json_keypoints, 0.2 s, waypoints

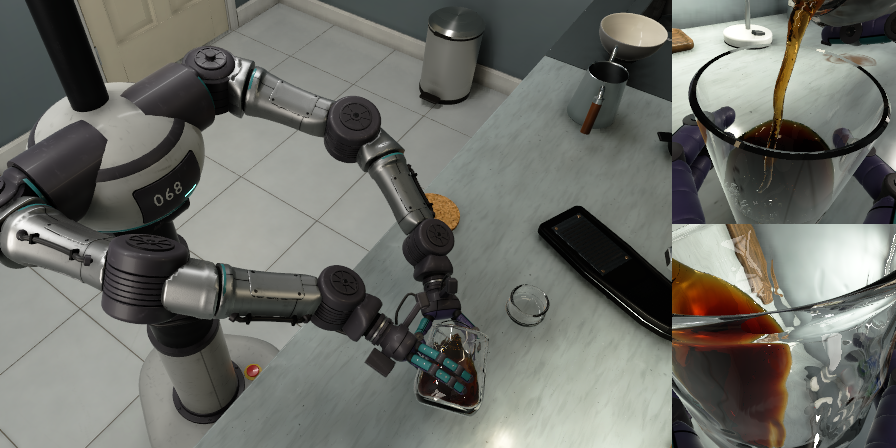R 578 8 143, 96 8 -26, 27 -30 91, 72, tips 0 -43 96, 8 40 97, -8 41 97. L 551 77 67, 67 -70 -24, -73 -69 0, 50, tips 0 31 95, 8 -30 97, -8 -31 97. Camera 638 -310 776, -38 52 -76, 80 60 1
{"right": {"points": [462.4, -1.2, 174.9, 565.1, 22.1, 101.1, 590.5, -5.5, 185.6], "thumb": [0.0, -43.3, 96.1], "index": [7.6, 39.9, 97.0], "middle": [-7.6, 41.1, 96.9]}, "left": {"points": [471.0, 161.1, 95.9, 525.7, 52.5, 67.1, 576.7, 100.8, 67.2], "thumb": [0.0, 31.2, 95.4], "index": [7.6, -30.0, 96.6], "middle": [-7.6, -30.6, 96.8]}}

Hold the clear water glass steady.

{"right": {"points": [463.1, -3.9, 174.6, 566.3, 20.4, 106.3, 589.2, -6.2, 176.0], "thumb": [0.0, -2.0, 91.2], "index": [7.6, 5.5, 93.1], "middle": [-7.6, 6.6, 93.0]}, "left": {"points": [470.0, 161.8, 96.9, 529.9, 58.1, 68.0, 570.5, 96.5, 68.1], "thumb": [0.0, -4.0, 83.3], "index": [7.6, 2.1, 87.1], "middle": [-7.6, 1.0, 87.8]}}
